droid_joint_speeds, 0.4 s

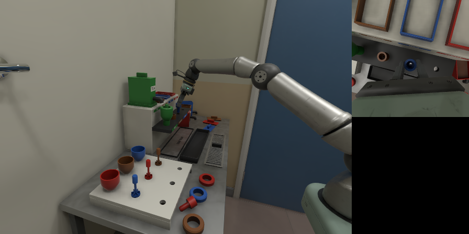R joints 34 53 4 39 15 74 -53, 701 -342 210, 36 12 -93, 32 -95 0, 31. Torso joints 407. Base. Camera 438 548 437, 28 -91 -31, -95 -31 3

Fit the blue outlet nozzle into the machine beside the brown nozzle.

[0.00, -0.02, 0.01, 0.19, 0.01, -0.16, -0.04, 0.81, 0.000, 0.000, 0.000, 0.000]
